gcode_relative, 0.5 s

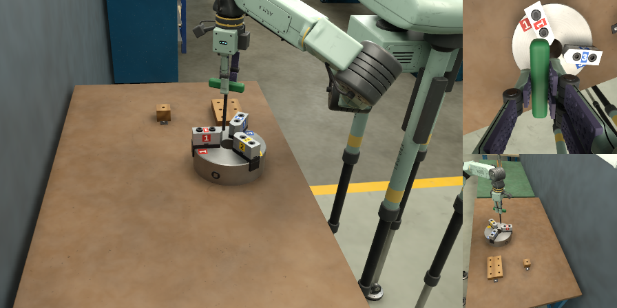R 568 21 1076, 0 0 -100, -44 -90 0, 17. Base. Camera 745 1013 1544, -16 -82 -55, -99 16 5

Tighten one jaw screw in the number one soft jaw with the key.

G91 G1 X25.2 Y-21.2 Z0.0 A-0.5 B0.2 C63.9 S0.0
